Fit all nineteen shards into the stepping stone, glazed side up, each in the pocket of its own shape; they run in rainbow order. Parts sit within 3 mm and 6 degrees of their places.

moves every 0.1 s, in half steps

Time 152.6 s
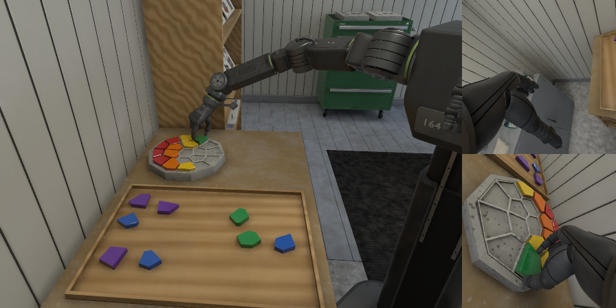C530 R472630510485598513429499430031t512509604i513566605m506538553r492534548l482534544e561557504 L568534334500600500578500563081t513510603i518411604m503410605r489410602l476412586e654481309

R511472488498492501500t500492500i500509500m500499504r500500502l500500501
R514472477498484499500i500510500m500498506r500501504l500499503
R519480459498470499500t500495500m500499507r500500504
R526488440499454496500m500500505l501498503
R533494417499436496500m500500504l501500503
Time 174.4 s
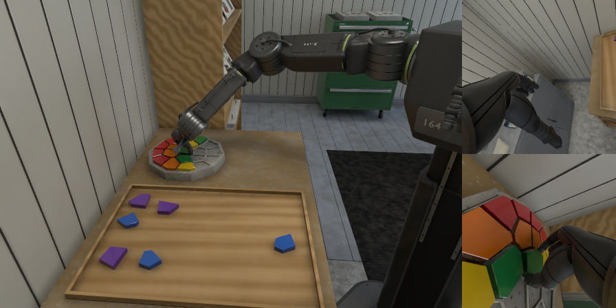C530 R461631488517591537429485569027t511512605i512565605m506538553r491536547l482535543e531550479 L568534334500600500578500563081t513510603i518411604m503410605r489410602l476412586e654481309

R503496503498530480500
R502496501499528482500
R504494499498518488500
hold
hold
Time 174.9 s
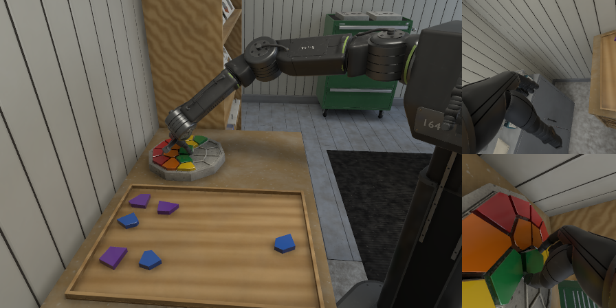C530 R461631488531589532439492579027t512512605i512565605m506538553r491536547l482535543e527552473 L568534334500600500578500563081t513510603i518411604m503410605r489410602l476412586e654481309

hold
hold
hold
R506498498t500511499i502489499
Rt500504500i501496500
Rt500499500i500501500
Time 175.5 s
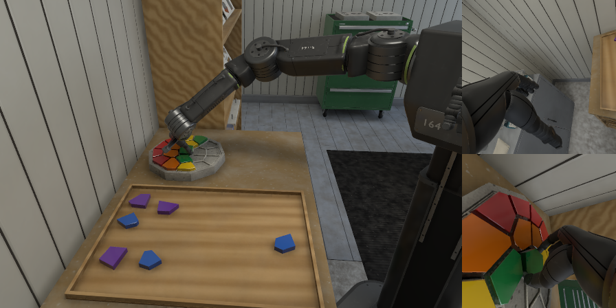C530 R461631488531589532439493579028t512511605i513566605m506538553r491536547l482535543e527552473 L568534334500600500578500563081t513510603i518411604m503410605r489410602l476412586e654481309

R506492500t500499500i499501500
R506484500t500498500i499502500
R506476498t500498500i500502500e495494489
R507470488499494502500t500495500i500505500m500500501r500499501l500500501e495488497
R504470474499488502500t501495500i501505500m500499504r500499504l501498502
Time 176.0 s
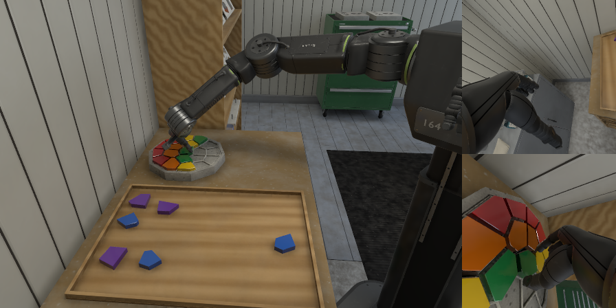C530 R461628487530590533438492578034t512507605i512570605m506538554r491535548l482535543e527550474 L568534334500600500578500563081t513510603i518411604m503410605r489410602l476412586e654481309

R502478445495476504500t501497500m500498506r500499503l500498504
R500488418493462504500m500499506r500499506l500499503
R496494386488448508500i500501500m500500505l500500502
R496496363486438509500r500499504l500500501
R495496349483430507500m499500502r500500502l500500501
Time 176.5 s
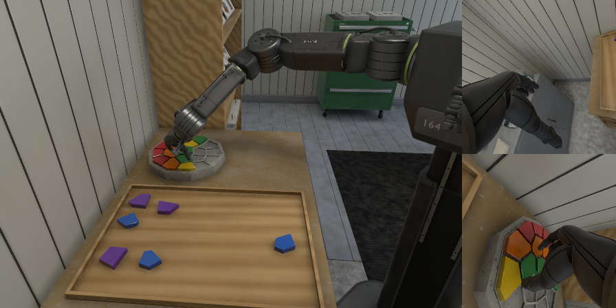C530 R459626467515593534417493555037t513505605i513573605m506537561r492534555l482533547e529547477 L568534334500600500578500563081t513510603i518411604m503410605r489410602l476412586e654481309

R495498340481426506500l500500501
R494498339480426504500l501500501e483496472
R493500339480426502500l501500501e478496461
R493498339479426500500l500500501
R493498339479426498500l500500502
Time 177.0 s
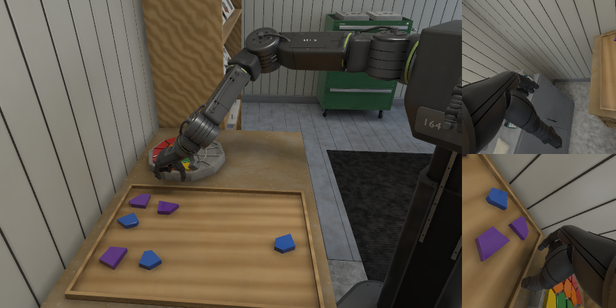C530 R456625434498597524400496506037t513505605i513573605m505537562r492534555l482533549e527546473 L568534334500600500578500563081t513510603i518411604m503410605r489410602l476412586e654481309

R493500339480424496500
R491500340479424494500
R491498340481426491500
R491500340483426491500e466504404
R492500344484428488500e466512389
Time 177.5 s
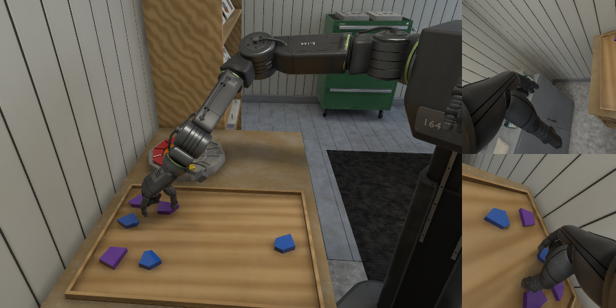C530 R454626400495599510411500455037t513505605i513573605m505537562r492534555l482533550e522547461 L568534334500600500578500563081t513510603i518411604m503410605r489410602l476412586e654481309

R492502350484430488500
R493508368484440490500
R494516393488452493500
R499520427491468497500
R504520457493480498500
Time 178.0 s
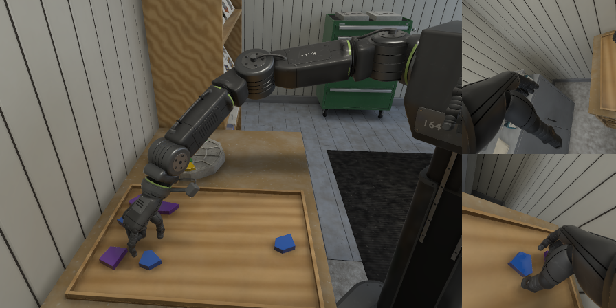C530 R452629377500600501433501426037t513505605i513573605m505537562r492534555l482533550e518553442 L568534334500600500578500563081t513510603i518411604m503410605r489410602l476412586e654481309

R509514481
hold
R508500498
hold
hold
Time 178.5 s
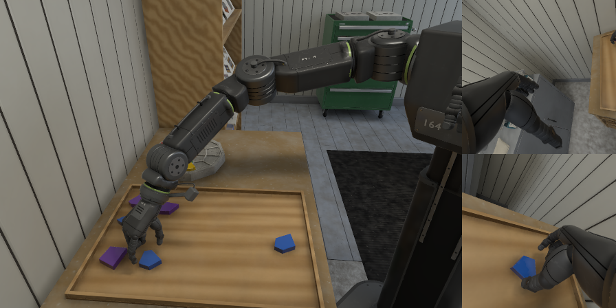C530 R452631375500600500435500424037t513505605i513573605m505537562r492534555l482533550e519556439 L568534334500600500578500563081t513510603i518411604m503410605r489410602l476412586e654481309

hold
R509484501t500504500i500495500
R509474503t500510500i500490500
R510464514500502500500t500510500i500489500
R513462528502506499500t500510500i500488500
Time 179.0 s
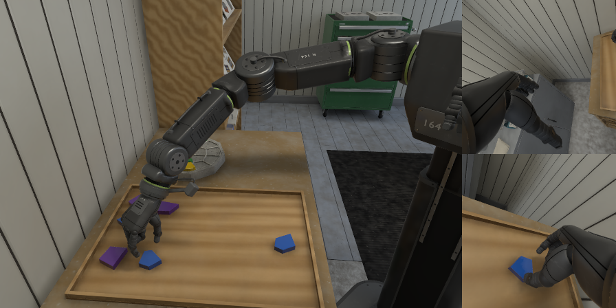C530 R452627376500600500435500424024t513514605i513564606m505537562r492534555l482533550e518554441 L568534334500600500578500563081t513510603i518411604m503410605r489410602l476412586e654481309

R516470554502512499500t500509500i500487500
R521482583502520499500t500510500i500494500e507470565
R528492617502528499500t500509500i500494500
R533496641502534499500t500504499i501493499
R537498656502538499500i500497500
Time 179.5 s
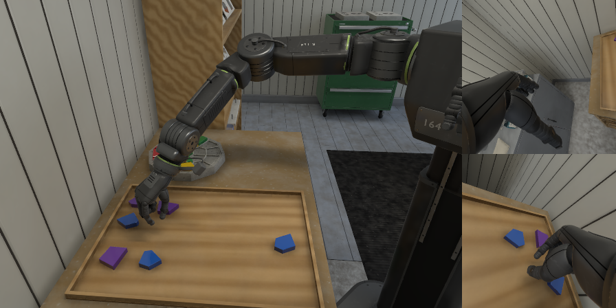C530 R455624397501600501423501437006t513525605i513551605m505537562r492534555l482533550e521547458 L568534334500600500578500563081t513510603i518411604m503410605r489410602l476412586e654481309

R539498662502538499500t500501500
R538500664501540498500
R536500667501540498500
R536500667501540498500t500501500
R536500665501540498500
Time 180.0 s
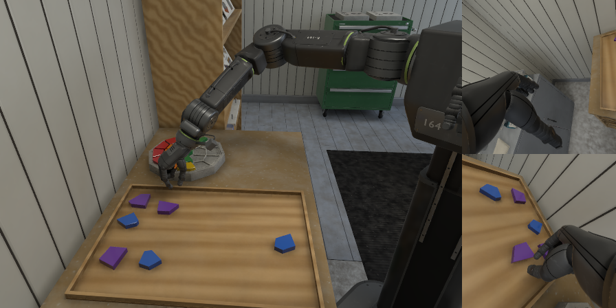C530 R461624431502600500408502461006t513526605i513552606m505537562r492534555l482533550e533546483 L568534334500600500578500563081t513510603i518411604m503410605r489410602l476412586e654481309

R536500665501540498500
R536500665501538498500
R536498665501538498500
R535498663501538498500e567506548
R535498661501538498500e561508542
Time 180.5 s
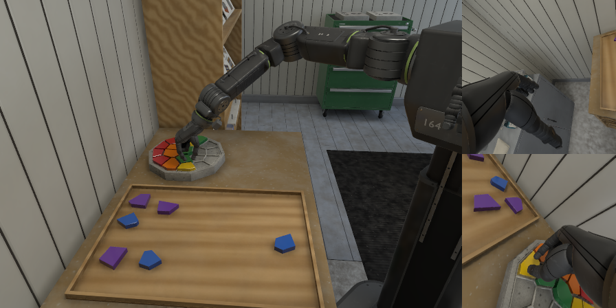C530 R467624462503600500401503485005t513526605i513552606m505537562r492534555l482533550e550546499 L568534334500600500578500563081t513510603i518411604m503410605r489410602l476412586e654481309

R534500653501536498500e552508532
R532500630501532498500e538504522
R526500605502526499500
R517500570502518499500
R511500543
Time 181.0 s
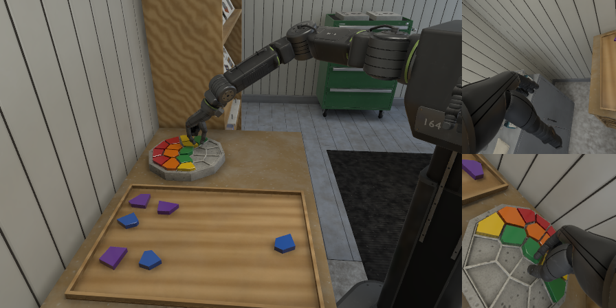C530 R472624489504600500400504507005t513526605i513552606m505537562r492534555l482533550e561547506 L568534334500600500578500563081t513510603i518411604m503410605r489410602l476412586e654481309

R508498519500506500500
hold
R504498501
hold
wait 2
R505508494
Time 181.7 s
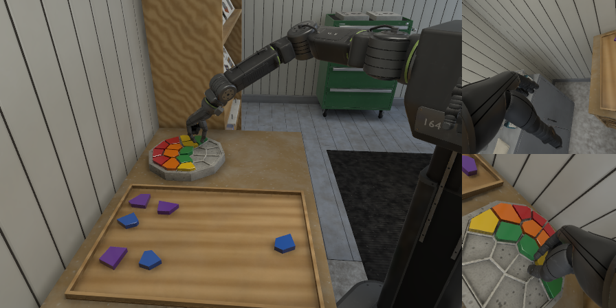C530 R472624491504600500401505509005t513526605i513552606m505537562r492534555l482533550e562547506 L568534334500600500578500563081t513510603i518411604m503410605r489410602l476412586e654481309

R506518492
R504524493
R505526494
R505520496
R506514498
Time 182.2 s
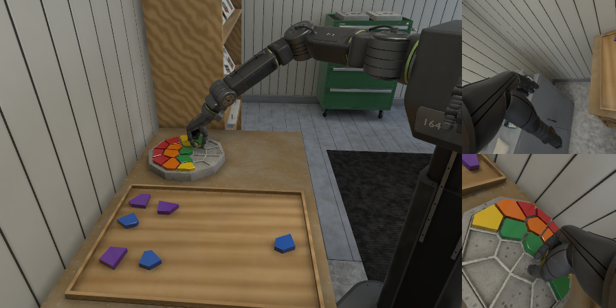C530 R472629490505600500401505509005t513526605i513552606m505537562r492534555l482533550e559547505 L568534334500600500578500563081t513510603i518411604m503410605r489410602l476412586e654481309

R501508498
R497504497
R495500497
R495500497
R495498497
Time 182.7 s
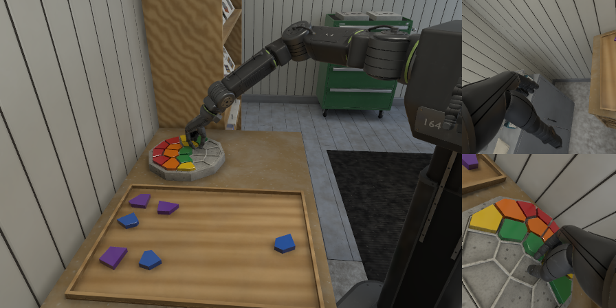C530 R471630490504600500401504509005t513526605i513551606m505537562r492534555l482533550e558547504 L568534334500600500578500563081t513510603i518411604m503410605r489410602l476412586e654481309

R495498497
hold
hold
R506492498
R506486498
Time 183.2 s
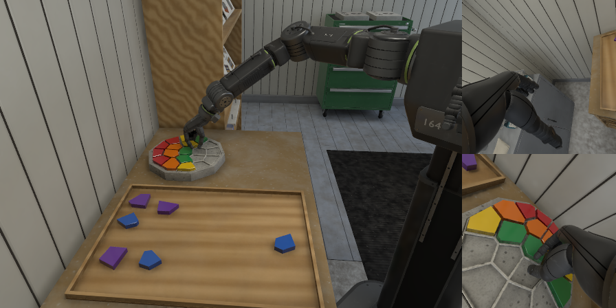C530 R470629490505600500401505509005t513526605i513552606m505537562r492534555l482533550e557547503 L568534334500600500578500563081t513510603i518411604m503410605r489410602l476412586e654481309

R506476498
R504472499
R506474498
R506480498
hold
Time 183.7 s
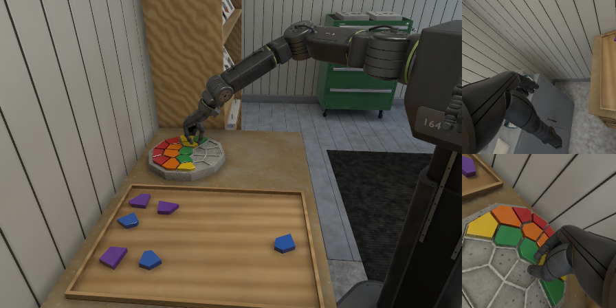C530 R470625490504600500401504509005t513526605i513552606m505537562r492534555l482533550e559547505 L568534334500600500578500563081t513510603i518411604m503410605r489410602l476412586e654481309

hold
hold
R503498497
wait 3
R502498487500496500500t500498500i500502500
R502500472500492500500t500493500i500508500
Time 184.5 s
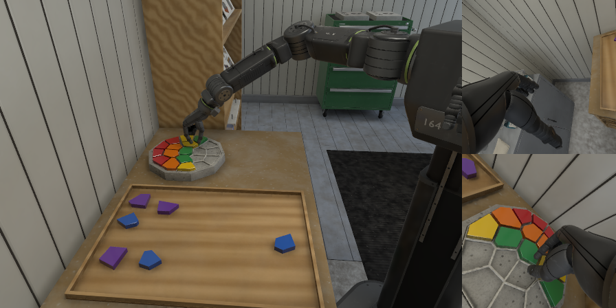C530 R469624489504600500400505508006t513525605i513552606m505537562r492534555l482533550e559547505 L568534334500600500578500563081t513510603i518411604m503410605r489410602l476412586e654481309

R495500443501486502500t500487500i500513500
R491500415501480502500t500483500i500517500
R485498383501474502500t500485500i500515500
R482498359501468502500
R479498343501462502500
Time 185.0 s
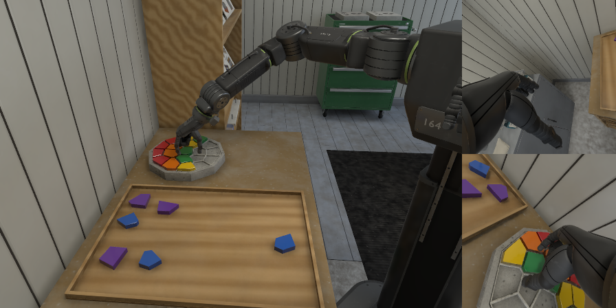C530 R466624469503600501400503491035t513506605i513572606m505537562r492534555l482533550e552546501 L568534334500600500578500563081t513510603i518411604m503410605r489410602l476412586e654481309

R479500335498460501500
R479500335498460501500
R479500335498460501500
R481498334499460502500e414498409
R480498332499460502500e413496395
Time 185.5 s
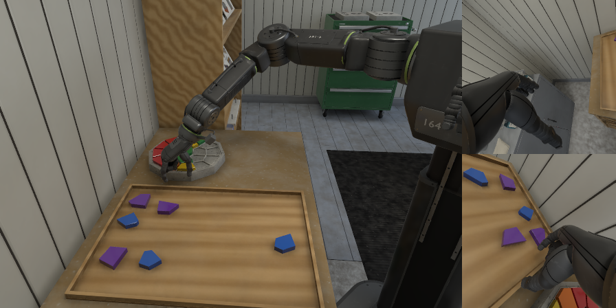C530 R461625434502600501407503463037t513505605i513573606m505537562r492534555l482533550e537546487 L568534334500600500578500563081t513510603i518411604m503410605r489410602l476412586e654481309

R479496335499462502500
R479498335499462502500
R481498334499460502500
R483500336498460501500
R484502340496462501500
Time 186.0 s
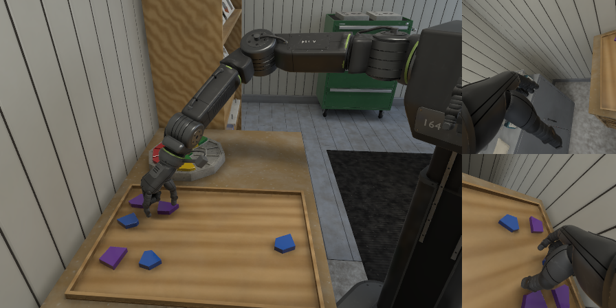C530 R455625404501600502419502441037t513505605i513573606m505537562r492534555l482533550e523546465 L568534334500600500578500563081t513510603i518411604m503410605r489410602l476412586e654481309

R485506348497464503500
R489516368497468503500
R492526394499474502500
R497530430498482501500
R502526460
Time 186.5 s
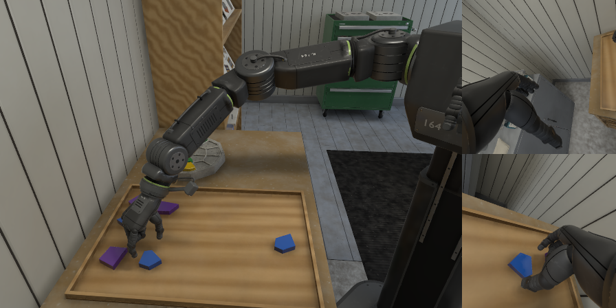C530 R451629377501600500435501424037t513505605i513573606m505537562r492534555l482533550e518554442 L568534334500600500578500563081t513510603i518411604m503410605r489410602l476412586e654481309

R505516482
hold
hold
R509496501501500502500
hold
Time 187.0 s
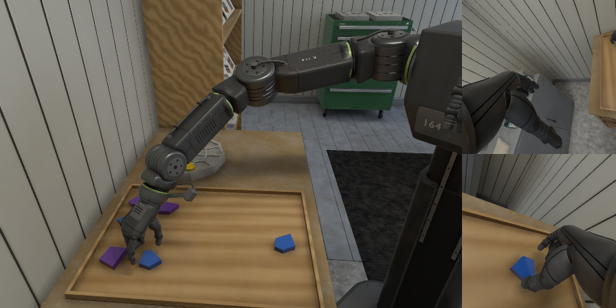C530 R451631375500600500435500424037t513505605i513573606m505537562r492534555l482533550e519556439 L568534334500600500578500563081t513510603i518411604m503410605r489410602l476412586e654481309

hold
hold
hold
R509512501t500503500i500499500
R509526501t500505500i500497500
R509534501
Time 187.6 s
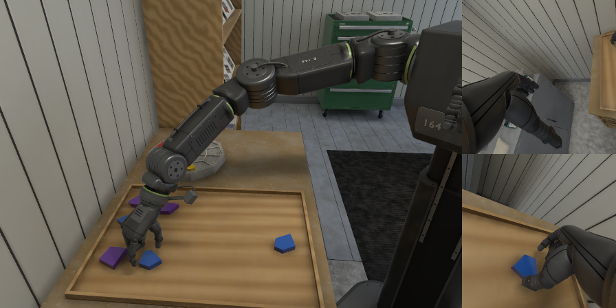C530 R451633375500600500435500424033t513508605i513571606m505537562r492534555l482533550e519558438 L568534334500600500578500563081t513510603i518411604m503410605r489410602l476412586e654481309

R509530501t500504500i500497500
R510520499t500503500i500497500
R510510499t500503500i500496500
Rt499503500i499496500
R509498501t499504500i499495500
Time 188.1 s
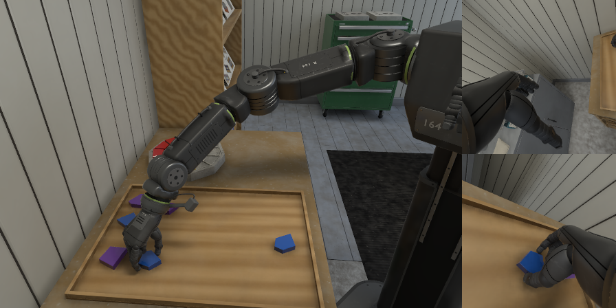C530 R451637375500600500435500424026t513513605i513566606m505537562r492534555l482533550e520561436 L568534334500600500578500563081t513510603i518411604m503410605r489410602l476412586e654481309

Rt500504500i500495500
Rt500504500i500494500
Rt500500499i500493500
Rt500504499i500495499
Rt501509499i501491498m501500498r500500498l500500498
Rt501512499i501491498m501500497l501500498
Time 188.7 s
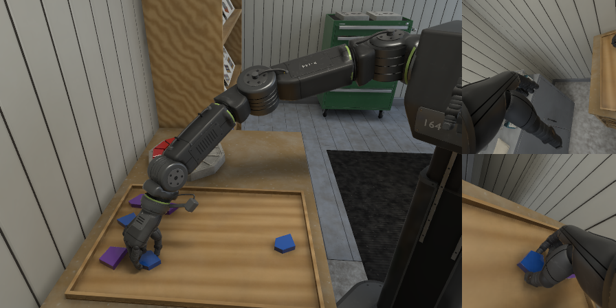C530 R451638375500600500435500424022t513515604i513561605m505537561r492534554l482533549e520561436 L568534334500600500578500563081t513510603i518411604m503410605r489410602l476412586e654481309

R509488501t501513498i501490498r500500497
R509476501i501489498m500500497l501500498
R510460505500498500500m500500497r500500498e497480503
R511446515500496500500i501488498r500500498l500500498
R516438537500492500500t500512498m500500497r500500498l500500498
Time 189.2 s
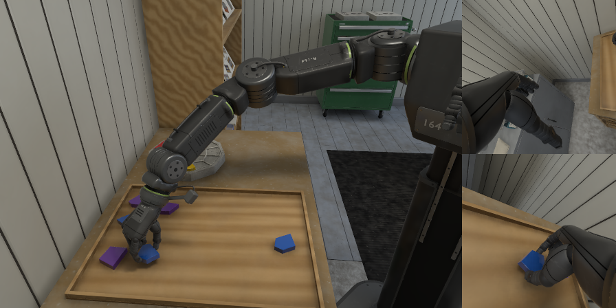C530 R451632377500600500436500423020t513516604i512561606m506537556r492534551l482533546e519557439 L568534334500600500578500563081t513510603i518411604m503410605r489410602l476412586e654481309

R520440565500488500500r500500498
R527452596500484500500t500513498i502487497m500500498r500500498l500500498
R532470624500478500500t501514497i502486496m500501498r500500498
R536484644500474500500r500501498l500501498
R537494654502472499500i502486497
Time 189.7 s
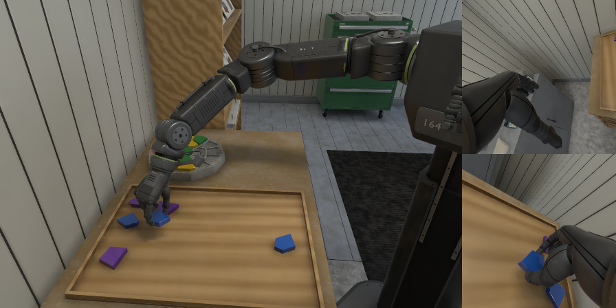C530 R455625396500600500446500416021t512516605i513561605m506537553r492534549l482533544e522552460 L568534334500600500578500563081t513510603i518411604m503410605r489410602l476412586e654481309

R537496656502470499500
R538496658502470499500
R538496658500470500500r500501499l500501500
R538498658500470500500
R536498658500470500500
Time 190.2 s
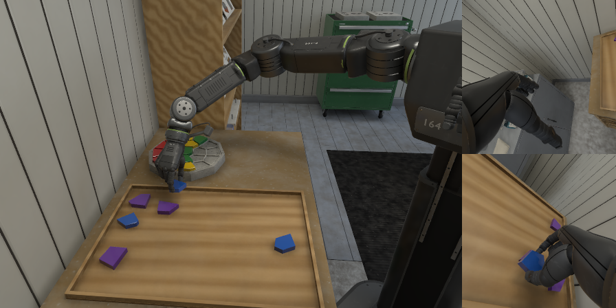C530 R462625431499600501466500406020t512516604i513561605m506538553r492535547l482535543e532552480 L568534334500600500578500563081t513510603i518411604m503410605r489410602l476412586e654481309

R536498658500470500500
R536496658500472500500
R538498658500472500500
R536498652501472498500
R535498640501472498500
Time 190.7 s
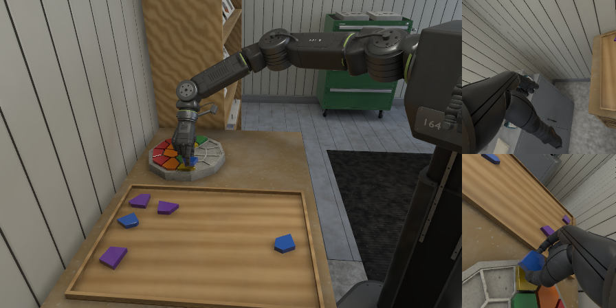C530 R468625464500600501486500401020t512516604i513561605m506538553r492535547l482535543e538549489 L568534334500600500578500563081t513510603i518411604m503410605r489410602l476412586e654481309

R532502618502476499500
R528508590500482500500
R523514560
R516516533502494499500
R512512513
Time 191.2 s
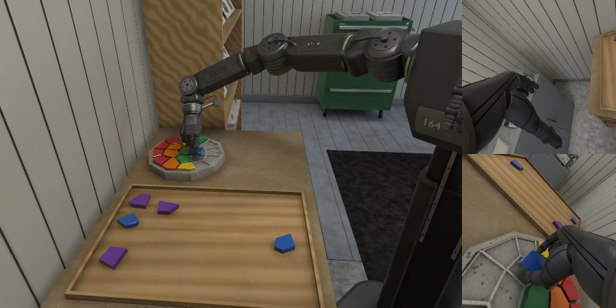C530 R472627479500600500496500400020t512516604i513561605m506538553r492535547l482535543e537552487 L568534334500600500578500563081t513510603i518411604m503410605r489410602l476412586e654481309

hold
hold
hold
hold
R508506498500494500500
R510512499500488500500
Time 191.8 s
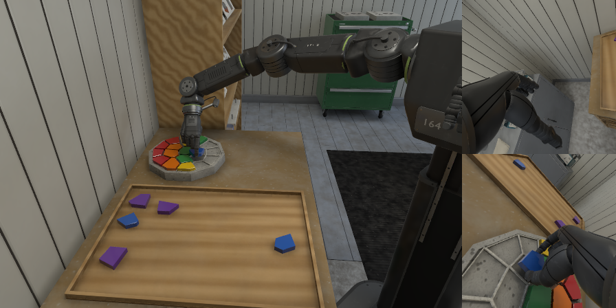C530 R472628480500600501498501400020t512516604i513561605m506538553r492535547l482535543e537554486 L568534334500600500578500563081t513510603i518411604m503410605r489410602l476412586e654481309

R510518499
R511518496501492502500
R511512496
R511508496
hold
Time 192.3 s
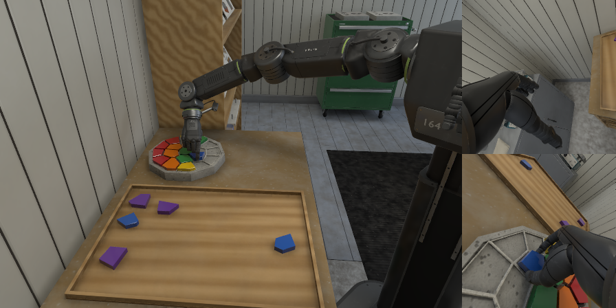C530 R472632480500600501503501400020t512516604i513561605m506538553r492535547l482535543e535557483 L568534334500600500578500563081t513510603i518411604m503410605r489410602l476412586e654481309

hold
hold
Rt502514497i501486497r499501499
hold
hold
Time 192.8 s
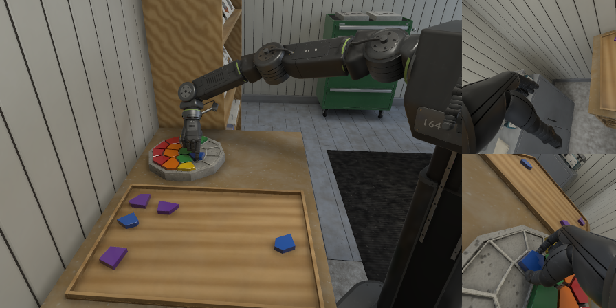C530 R472632480499600501503501400020t513516604i513561605m506538553r491536547l482535543e535558483 L568534334500600500578500563081t513510603i518411604m503410605r489410602l476412586e654481309

R511496495500500500500t501507499i501493499
R511498495t499500500i501500500r501499500
R511496495t499499500i500501500
R509492495t499498500i500501500
R509484495t500498500i500502500
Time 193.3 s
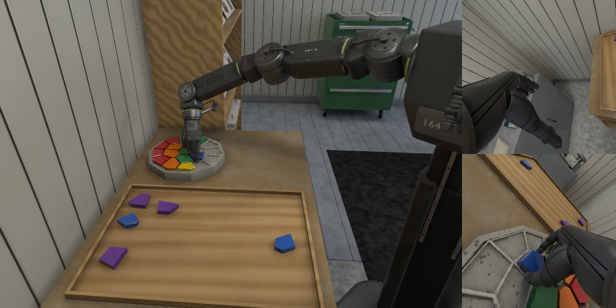C530 R472632480500600501503501400024t513514605i513563606m506538553r492535547l482535543e535558483 L568534334500600500578500563081t513510603i518411604m503410605r489410602l476412586e654481309

R511474495t500497500i500503500
R515456487500498500500t500494500i500507500m500499503r500499501l500499502
R522438476500494500500m500499506r500499505l501498503
R532426455501486502500m500499506r500499504l500498505
R546418432501478502500m500500505
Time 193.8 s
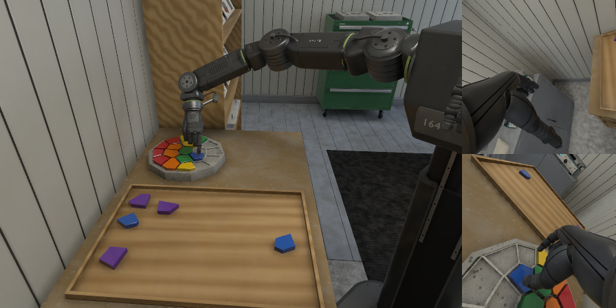C530 R474622476499600501507502400032t512508605i513570606m506536559r492534551l482533547e539550489 L568534334500600500578500563081t513510603i518411604m503410605r489410602l476412586e654481309

R563416405500470500500m500500504r499500504l500500503
R576416385500464500500
R584420372498460499500r500500504
R586426365498458499500r500500502l500500501
R587442362498456499500
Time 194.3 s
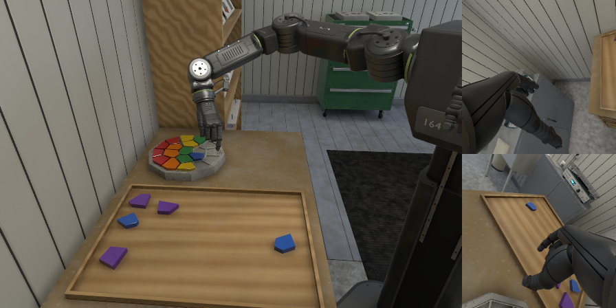C530 R490605451499600501533502406033t512508605i513570606m506536562r492534555l482533549e547540497 L568534334500600500578500563081t513510603i518411604m503410605r489410602l476412586e654481309

R587460362498456499500
R588478364498456499500
R587490362498456499500
R587498362499456498500
R587500362499456498500
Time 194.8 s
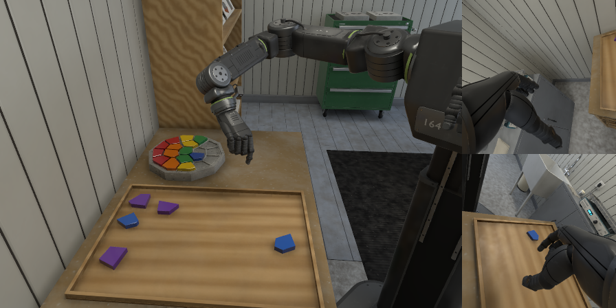C530 R507602423499600501561502420033t512508605i513570606m506536562r492534555l482533550e543542494 L568534334500600500578500563081t513510603i518411604m503410605r489410602l476412586e654481309

R587500362499458498500
R586500363498458499500e431548419
R585500367498458499500
R582500372498460499500
R573500390498466499500
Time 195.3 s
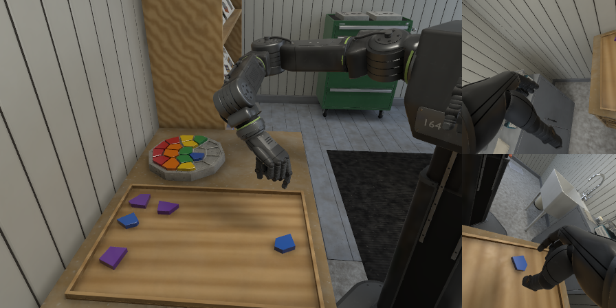C530 R524602396499600500581501442033t512508605i513570606m506536562r492534555l482533550e531551479 L568534334500600500578500563081t513510603i518411604m503410605r489410602l476412586e654481309

R558498411498472499500e455520415
R541498442499482498500
R525498465500488500500
R514500483
hold
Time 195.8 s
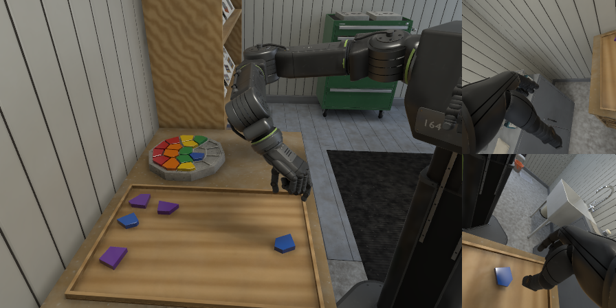C530 R530602386500600500587500451033t512508605i513570606m506536562r492534555l482533550e525554467 L568534334500600500578500563081t513510603i518411604m503410605r489410602l476412586e654481309

R506500498
hold
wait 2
R504504499 L504504499
R502514499e499518496 L504516501e480514504
R502532499e499536496 L504534501e480532504
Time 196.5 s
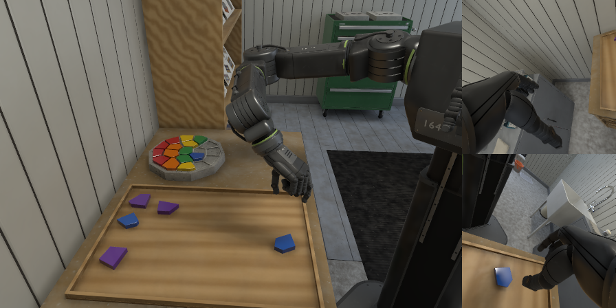C530 R531603386500600500587500451033t512508605i513570606m506536562r492534555l482533550e524554467 L568535334500600500578500563081t513510603i518411604m503410605r489410602l476412586e654481309

R502550501e499552496 L504552499e480548504
R504564501e499562496 L504564499e480556502
R504566501e499564496 L504566499e480558502
R504562499e499562496 L504562501e480558502
R504556499e499560496 L504558501e480556502
